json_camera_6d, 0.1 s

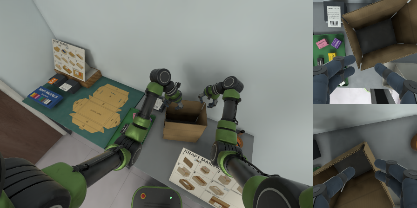R 324 -5 887, 0 53 85, 85 44 -28, 34, tips 0 -26 146, 12 25 146, -12 25 146. L 93 11 779, 7 45 89, 86 43 -28, 34, tips 0 26 146, 12 -25 147, -12 -25 147. Base. Camera 1032, 0 -59 -81
{"right": {"position": [0.324, -0.005, 0.887], "rotation": [0.522, -0.723, 0.453, 0.853, 0.440, -0.280], "gripper": 0.034, "thumb": [0.000, -0.026, 0.146], "index": [0.012, 0.025, 0.146], "middle": [-0.012, 0.025, 0.146]}, "left": {"position": [0.093, 0.011, 0.779], "rotation": [0.512, -0.781, 0.359, 0.857, 0.431, -0.283], "gripper": 0.034, "thumb": [0.000, 0.026, 0.146], "index": [0.012, -0.025, 0.147], "middle": [-0.012, -0.025, 0.147]}, "base": [0.000, 0.000, 0.000]}

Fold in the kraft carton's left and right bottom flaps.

{"right": {"position": [0.325, -0.005, 0.888], "rotation": [0.522, -0.723, 0.454, 0.853, 0.440, -0.279], "gripper": 0.034, "thumb": [0.000, -0.026, 0.146], "index": [0.012, 0.026, 0.146], "middle": [-0.012, 0.025, 0.146]}, "left": {"position": [0.094, 0.011, 0.780], "rotation": [0.512, -0.780, 0.359, 0.857, 0.431, -0.282], "gripper": 0.034, "thumb": [0.000, 0.026, 0.146], "index": [0.012, -0.025, 0.147], "middle": [-0.012, -0.025, 0.147]}, "base": [0.000, 0.000, 0.000]}
